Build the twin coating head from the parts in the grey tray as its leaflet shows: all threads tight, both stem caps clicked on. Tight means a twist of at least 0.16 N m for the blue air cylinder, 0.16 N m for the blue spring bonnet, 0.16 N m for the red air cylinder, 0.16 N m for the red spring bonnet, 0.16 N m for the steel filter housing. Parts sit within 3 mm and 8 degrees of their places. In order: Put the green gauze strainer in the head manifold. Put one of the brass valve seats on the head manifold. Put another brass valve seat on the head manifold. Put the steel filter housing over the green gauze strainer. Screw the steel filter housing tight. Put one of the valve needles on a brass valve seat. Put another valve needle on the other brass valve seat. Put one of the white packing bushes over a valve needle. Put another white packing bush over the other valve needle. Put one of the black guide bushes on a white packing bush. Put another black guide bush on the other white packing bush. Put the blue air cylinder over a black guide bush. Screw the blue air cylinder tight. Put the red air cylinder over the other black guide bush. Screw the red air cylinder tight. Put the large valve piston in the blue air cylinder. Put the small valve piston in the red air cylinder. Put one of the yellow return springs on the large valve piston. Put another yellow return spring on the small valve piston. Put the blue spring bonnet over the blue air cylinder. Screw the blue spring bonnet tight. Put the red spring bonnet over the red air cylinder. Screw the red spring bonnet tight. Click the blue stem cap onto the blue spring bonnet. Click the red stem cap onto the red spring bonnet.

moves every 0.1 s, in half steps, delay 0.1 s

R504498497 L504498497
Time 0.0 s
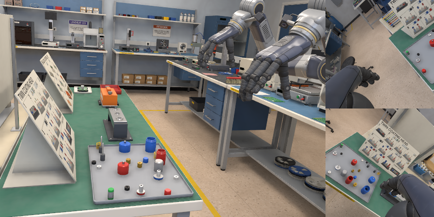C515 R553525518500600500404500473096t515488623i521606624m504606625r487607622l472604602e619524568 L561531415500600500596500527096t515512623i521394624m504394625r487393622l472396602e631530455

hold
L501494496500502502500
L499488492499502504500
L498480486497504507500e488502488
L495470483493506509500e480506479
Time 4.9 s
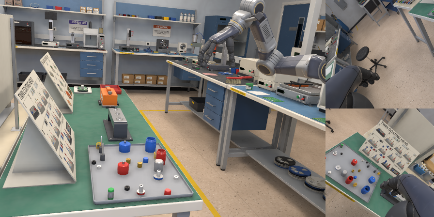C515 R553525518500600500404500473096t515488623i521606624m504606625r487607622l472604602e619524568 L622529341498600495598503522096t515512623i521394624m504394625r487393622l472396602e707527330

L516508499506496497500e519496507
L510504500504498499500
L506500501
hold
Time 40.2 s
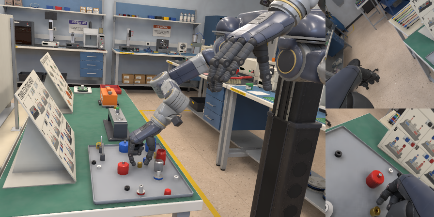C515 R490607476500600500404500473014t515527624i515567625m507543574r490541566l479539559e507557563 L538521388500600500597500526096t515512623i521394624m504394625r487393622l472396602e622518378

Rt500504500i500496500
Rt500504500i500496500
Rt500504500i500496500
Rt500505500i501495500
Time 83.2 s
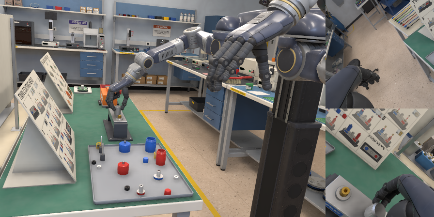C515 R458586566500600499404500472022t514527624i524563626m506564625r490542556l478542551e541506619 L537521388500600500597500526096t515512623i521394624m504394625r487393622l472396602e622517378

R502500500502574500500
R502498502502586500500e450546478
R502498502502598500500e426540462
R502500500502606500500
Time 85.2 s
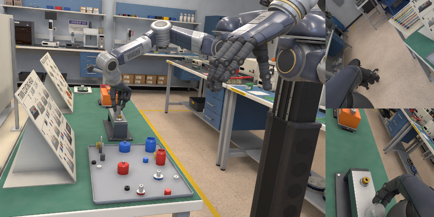C515 R458586566500600500542500591024t513525624i524564626m506565626r490543556l478542551e501503585 L538521388500600500597500526096t515512623i521394624m504394625r487393622l472396602e622518378

R502498500500496500500t500494500i499509500m500507500r500499502l500499501
R502498502500486500500t501497500i499509499m500507500r500499504l501498503
R502500502500468500500i500505500m500504500l501497504
R502500502500444500500m501501500r500499506l501499505
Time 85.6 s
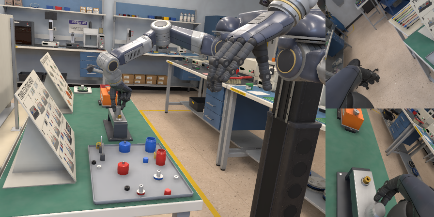C515 R458586565500600500536500593037t514520624i523573626m506572626r490542558l478541552e501503585 L538521388500600500597500526096t515512623i521394624m504394625r487393622l472396602e622518378

R502498502500416500500t501501500i500499500
R502498502500400500500r500499505l500500503
R504500501500396500500i500499500r500500502e549486561
R504500501500396500500r500500502l500500502e564504576
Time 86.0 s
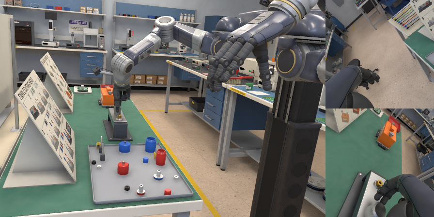C515 R458586565500600500480500598037t515521624i524573626m507573626r490541564l479539558e506498592 L538521388500600500597500526096t515512623i521394624m504394625r487393622l472396602e622518378

R500498502498396500500
R500498502498396502500
R502500502498400502500
R502498500498408500500e571492545
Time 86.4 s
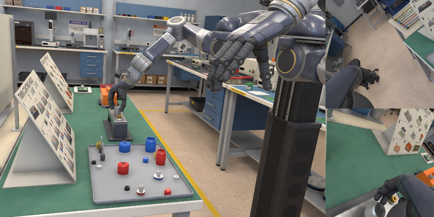C515 R458586566500600500416500554037t515521624i524573626m507573626r490541566l479539559e521497607 L538521388500600500597500526096t515512623i521394624m504394625r487393622l472396602e622518378

R500498500498422500500
R500500502498434500500e538490518
R500500502498440500500e529494513
R499498504498448502500e520498509
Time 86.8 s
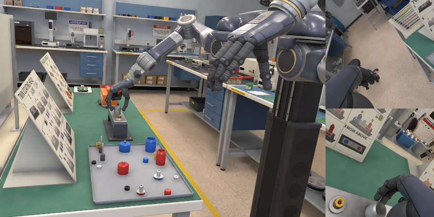C515 R459586565501600500400501496037t515521624i524573626m507573626r490541566l479539559e533494614 L538521388500600500597500526096t515512623i521394624m504394625r487393622l472396602e622518378

R501498504500454502500e516506509
R500498502500456500500e519534517
R500498500500458500500e524570524
R502500500500456500500e533590527
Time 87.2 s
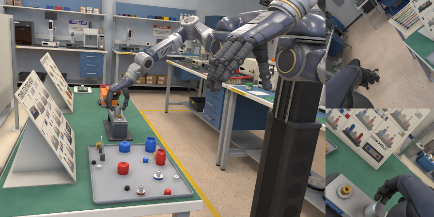C515 R458586566500600500408500461037t515521624i524573626m507573626r490541566l479539559e537497616 L538521388500600500597500526096t515512623i521394624m504394625r487393622l472396602e622518378

R502500502500448500500e525608516
R500498500500436502500e513622502
R502498500500426502500e489610486
R502500502500414500500
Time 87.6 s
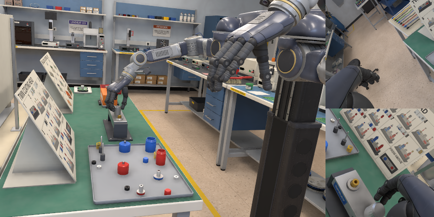C515 R458586566500600500430500429037t515521624i524573626m507573626r490541566l479539559e542519620 L538521388500600500597500526096t515512623i521394624m504394625r487393622l472396602e622518378

R502500502500402500500
R502500500500394500500e411502454
R502500500502394500500
R502498500502412500500
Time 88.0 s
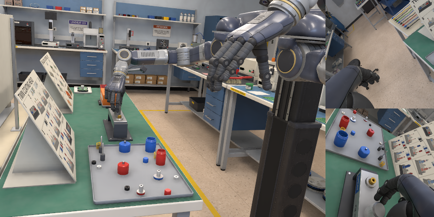C515 R458586566500600499493499400037t515521624i524573626m507573626r490541566l479539559e530529612 L538521388500600500597500526096t515512623i521394624m504394625r487393622l472396602e622518378

R502498500502434500500e436480456
R502496502502462500500
R502496502502486500500
hold
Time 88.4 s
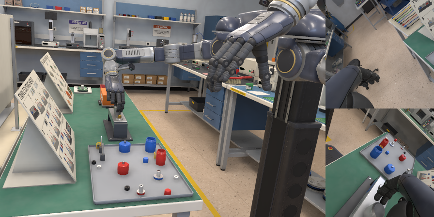C515 R458586565500600499542499409037t515521624i524573626m507573626r490541566l479539559e517526604 L537521388500600500597500526096t515512623i521394624m504394625r487393622l472396602e622518378

hold
Rt500502501i500497500m500497500
Rt500504501i500494500m500494500
Rt500505500i500494500
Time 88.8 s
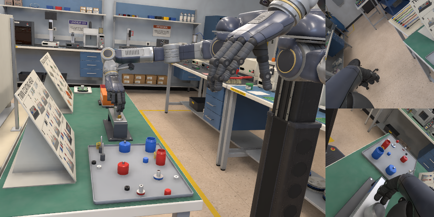C515 R458586566500600500543500410036t515522624i524572626m507572626r490541566l479539559e517526604 L538521388500600500597500526096t515512623i521394624m504394625r487393622l472396602e622518378

Rt500506500i500494500m500494500
Rt500506500i500494500m500494500
Rt500501500i500494500m500494500
Rt501509497i499495498m499496498r500500499
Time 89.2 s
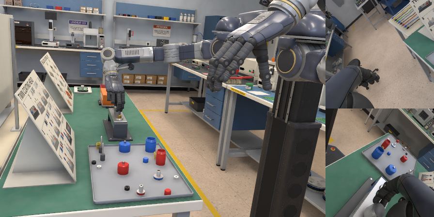C515 R458586566500600500543500410025t515526625i524565626m507566626r490541566l479539559e516526604 L538521388500600500597500526096t515512623i521394624m504394625r487393622l472396602e622518378

Rt502521493i498491496m499492495r500500497l500500498
R500500502t503531489i498487495m499488494l501500497
R500498500498516500500m500487494r500500497e512496510
R502498500500540502500i498486496r500500497l501501498
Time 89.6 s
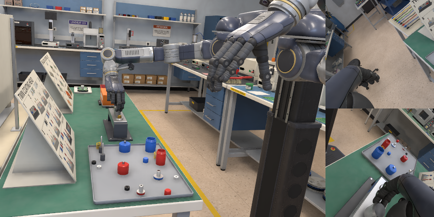C515 R458586566500600500543500410022t515528624i524564625m506564625r490541564l479539558e516526603 L538521388500600500597500526096t515512623i521394624m504394625r487393622l472396602e622518378

R502498500500568502500r500500497l501500498
R502498500500590500500r500500497l500500498e580508551
R502500500500602500500
R502500500500604500500i497486495r500501497l500500498e580486543
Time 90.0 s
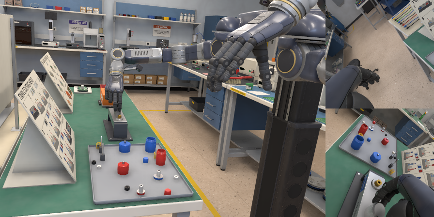C515 R458586566500600501497501400021t514528624i525563625m507564625r490540560l479540555e528527612 L538521388500600500597500526096t515512623i521394624m504394625r487393622l472396602e622518378

R500498500498594502500
R500498500498580502500t505528489r500501498l500501498e538446522
R500500500500572500500
R500500502500566500500t506528489r499501499l500501499
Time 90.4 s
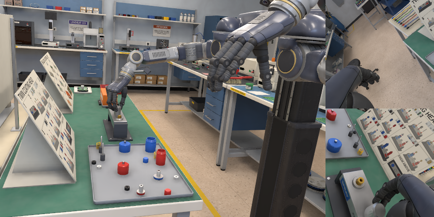C515 R458586566500600500433500425021t513528624i524563625m507564625r490541558l479540553e542520619 L538521388500600500597500526096t515512623i521394624m504394625r487393622l472396602e622518378

R502500502500560500500
R502500500500556500500e489462496
R502500500498556500500t506528490r500501499l500501499
R502500500498562500500
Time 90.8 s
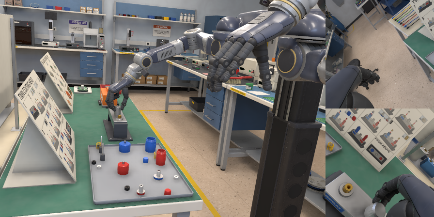C515 R458586566500600501407501462021t514528624i524563625m507565625r490542557l478541552e541508619 L538521388500600500597500526096t515512623i521394624m504394625r487393622l472396602e622518378

R502500500500568500500
R502500500500574500500
R500500500500588500500e447544477
R500500500502596500500
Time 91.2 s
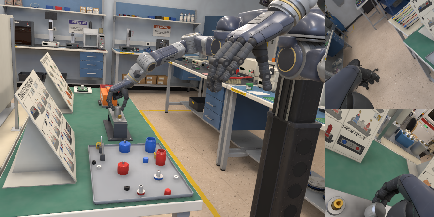C515 R458586566500600500401500510021t514528624i524563625m507565625r490543556l478542551e538514618 L538521388500600500597500526096t515512623i521394624m504394625r487393622l472396602e623518378

R502498500502582500500
R500498500500566498500e445520465
R502500502500566498500
R502500502502570500500
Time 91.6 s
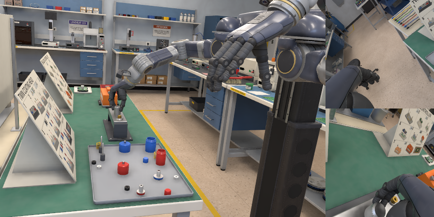C515 R458586566499600500424500565021t514528624i524563625m507564625r490543556l478542551e525521611 L537521388500600500597500526096t515512623i521394624m504394625r487393622l472396602e622518378

R502498502502570498500e447524452
R502500502500568498500t509528489
R502500502500566498500e458504458
R504500501500562498500e456476459
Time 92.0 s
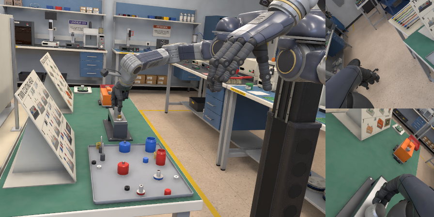C515 R458586565499600500465500594020t510528624i524562625m507565625r490543556l478542551e515526602 L538521388500600500597500526096t515512623i521394624m504394625r487393622l472396602e622518378

R504500501500560498500t513528490m498485494e459466460
R506498501500556498500e468470467
R506498501500552500500e472474468
R506500501500548500500t515528490e477472472
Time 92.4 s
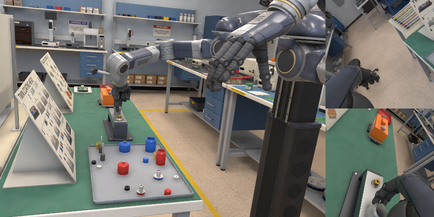C515 R458586565500600500508500600020t509529623i525562625m506566625r490543556l478542551e507520594 L537521388500600500597500526096t515512623i521394624m504394625r487393622l472396602e622518378

R506500501500542498500e479476473
R506498501498534498500t520528490m500484493e484484478
R502498502498520500500i496485494m500487494
hold
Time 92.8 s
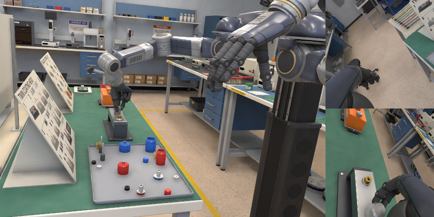C515 R458586565500600500537500593019t508530623i525563625m506563625r490543556l478542551e503515589 L538521388500600500597500526096t515512623i521394624m504394625r487393622l472396602e623518378

R498498502500504500500t520528489i496484494
hold
hold
R502500502500500500500
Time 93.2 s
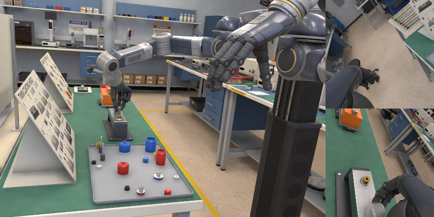C515 R458586565500600500540500592020t509529623i525563625m506563625r490543556l478542551e503515589 L538521388500600500597500526096t515512623i521394624m504394625r487393622l472396602e623518378

hold
hold
hold
Rt510523492i497487496m500490496
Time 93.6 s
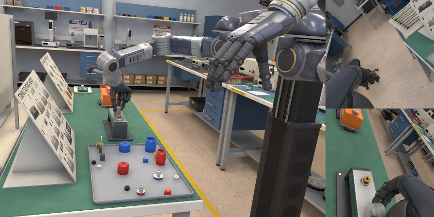C515 R458587565500600500539500592021t517528624i525563625m506564625r490543556l478542551e503515589 L538521388500600500597500526096t515512623i521394624m504394625r487393622l472396602e623518378

Rt504509498i499495499m500496499
Rt500499500i500501500m500501500
Rt500498500i500502500m500502500
Rt500497500i500503500m500503500
Rt501497500i500504500m500504500
Rt500494500i499507500m500506500r500498503l500500502
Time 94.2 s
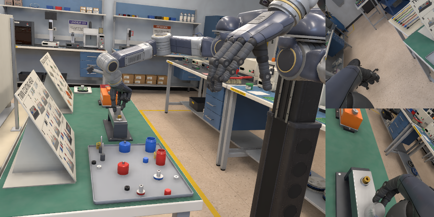C515 R458587566500600500540500592027t516525624i525567626m506567625r490543556l478542551e503515589 L538521388500600500597500526096t515512623i521394624m504394625r487393622l472396602e623518378

Rt499496500i499505500r500498506l501498505
Rr500499504l500499503
Rt499500500r500500502l501498505
Rm500501500r500500502
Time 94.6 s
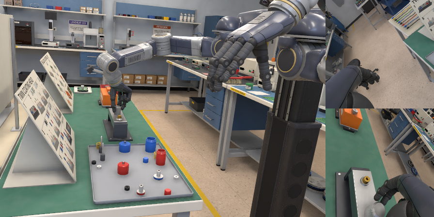C515 R458587565500600500540500592037t516520624i524572626m506572625r490541561l478541555e503515589 L538521388500600500597500526096t515512623i521394624m504394625r487393622l472396602e623518378

hold
Rr500500502l500500502
Rr500500502
Rr500500502
Rr500500502
R500492500
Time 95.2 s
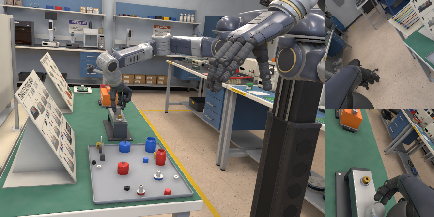C515 R458587565500600500540500592037t515521624i524572626m506573625r490541564l478539559e503515589 L538521388500600500597500526096t515512623i521394624m504394625r487393622l472396602e623518378

R500482500e498478498
R500470502e497464496
R500462502500502500500e499454496
R502466502e499456494
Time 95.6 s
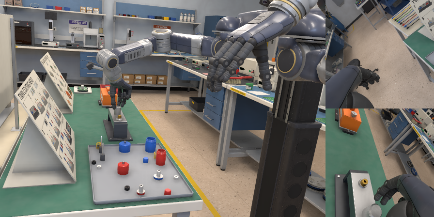C515 R458582566500600500540500592037t515521624i524572626m506573625r490541565l478539559e503511589 L538521388500600500597500526096t515512623i521394624m504394625r487393622l472396602e622518378

R502476500e499472494
R502486500e499486496
hold
hold
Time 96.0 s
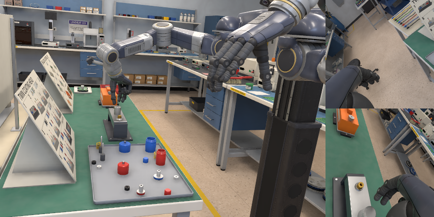C515 R458578565500600500541500591037t515521624i524572626m506573625r490541565l478539559e502504588 L538521388500600500597500526096t515512623i521394624m504394625r487393622l472396602e623518378

hold
Rt499498501i499505501m500497499
Rt499488502i497515502m499484489
Rt500477500i496525500m499473471
Rt501473498i495526497m500478461
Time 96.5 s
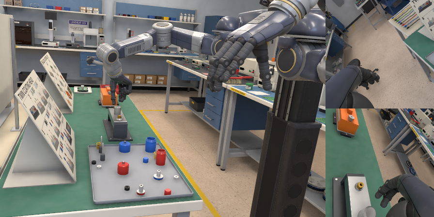C515 R458578565500600500541500591044t515513626i522583627m505561618r490541565l478539559e502504588 L538521388500600500597500526096t515512623i521394624m504394625r487393622l472396602e623518378

Rt501479497i494518496m501488467
Rm501497482
Rm501498492
Rm500500495
